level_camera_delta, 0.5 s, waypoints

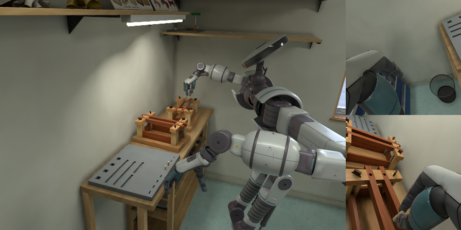R 151 662 2177, -6 100 -3, -88 -7 -48, 0, tips 21 45 153, 24 70 155, 9 55 79. L 69 654 863, 0 100 0, 100 0 2, 119, tips 22 14 152, 30 -130 154, 6 -130 154. Base. Camera 920, 1 37 93, 100 -2 0

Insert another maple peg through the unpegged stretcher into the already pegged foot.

R528532598502529500500t501507498i501493498m500500500 L500500500500500500500
